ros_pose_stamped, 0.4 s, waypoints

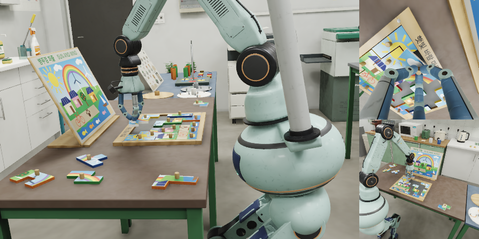R 394 -150 72, 1 0 -100, 45 -89 0, 6, tips 0 -12 146, 9 5 146, -10 6 146. Base. Camera 96 1158 402, 10 -96 -26, -99 -9 -6
pose: {position: {x: 0.3938, y: -0.1499, z: 0.0723}, orientation: {x: 0.973, y: 0.230, z: 0.004, w: 0.001}}
gripper: {position: 0.0063}
thumb: {thumb_x: 0.0000, thumb_y: -0.0116, thumb_z: 0.1458}
index: {index_x: 0.0093, index_y: 0.0052, index_z: 0.1455}
middle: {middle_x: -0.0097, middle_y: 0.0056, middle_z: 0.1461}
base: {forward: 0.0000, left: 0.0000, turn_left: 0.000}

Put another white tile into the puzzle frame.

pose: {position: {x: 0.3891, y: -0.1739, z: 0.0486}, orientation: {x: 0.992, y: 0.124, z: 0.002, w: 0.004}}
gripper: {position: 0.0000}
thumb: {thumb_x: 0.0000, thumb_y: -0.0002, thumb_z: 0.1398}
index: {index_x: -0.0032, index_y: -0.0028, index_z: 0.1375}
middle: {middle_x: 0.0038, middle_y: -0.0044, middle_z: 0.1371}
base: {forward: 0.0001, left: 0.0003, turn_left: 0.000}
